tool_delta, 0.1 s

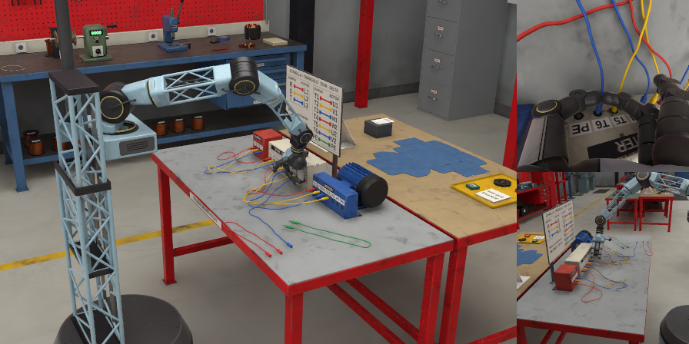R 154 1172 2795, -11 94 34, -53 -34 78, 0, tips 0 -14 159, 30 94 176, 0 7 160, -30 95 176. Camera 1222, 0 38 93, 100 0 0

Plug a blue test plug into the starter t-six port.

R492499499500499500500t500510494i500500500m500486492r500499500
